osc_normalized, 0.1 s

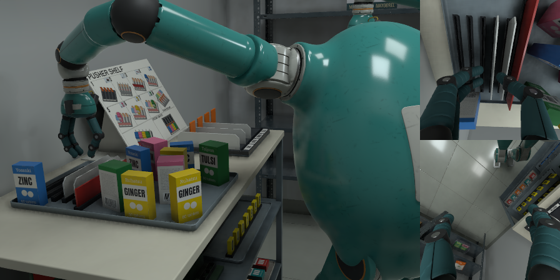R 310 -206 247, 0 -1 -100, 0 100 -1, 126, tips 0 -75 146, 12 74 147, -12 74 147. L 279 637 98, 0 0 -100, -64 -77 0, 23, tips 0 20 146, 12 -20 146, -12 -20 146. Base. Camera -805 693 400, 91 -32 -27, -35 -94 -4

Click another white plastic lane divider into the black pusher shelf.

[0.000, 0.000, 0.000, 0.000, 0.000, 0.000, -1.00, 0.000, 0.000, 0.000, 0.000, 0.000, 0.000, 0.000, 0.000, 0.000, -0.005, -0.004, -0.019, 0.000, 0.000, 0.000, 0.77, 0.000, -0.016, 0.000, 0.000, 0.016, 0.000, 0.000, 0.016, 0.000, 0.000, 0.000, 0.000]
